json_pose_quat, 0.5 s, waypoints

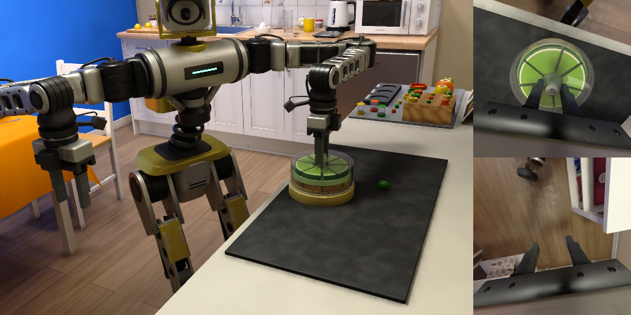R 304 -430 997, 0 0 -100, 89 46 0, 53. L 361 187 935, 0 0 -100, -49 87 0, 33. Base. Camera 1167 -610 1411, -77 51 -39, 57 82 -5
{"right": {"position": [0.304, -0.430, 0.997], "rotation": [0.001, -0.518, -0.856, 0.000], "gripper": 0.053}, "left": {"position": [0.361, 0.187, 0.935], "rotation": [0.001, -0.252, 0.968, 0.000], "gripper": 0.033}, "base": [0.000, 0.000, 0.000]}

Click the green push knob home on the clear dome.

{"right": {"rotation": [-0.001, -0.521, -0.853, 0.000]}, "left": {"position": [0.379, 0.212, 0.962], "rotation": [0.002, -0.253, 0.968, 0.000]}}
